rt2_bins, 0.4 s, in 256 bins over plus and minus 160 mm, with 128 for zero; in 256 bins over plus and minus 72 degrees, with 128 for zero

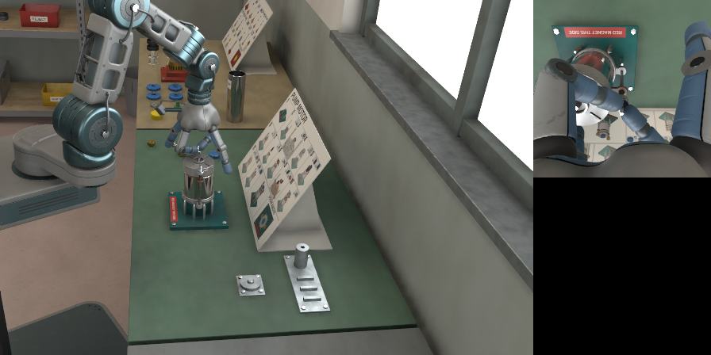R 422 -101 141, 0 0 -100, 95 30 0, 5, tips 0 -12 126, 103 0 154, 0 12 126, -103 0 153. Base. Camera -338 -1310 919, 55 66 -50, 80 -60 8

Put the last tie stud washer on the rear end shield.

0 128 128 128 128 128 128 240 128 125 129 128 128 128 128 131 129 128 128 128 128 128 128
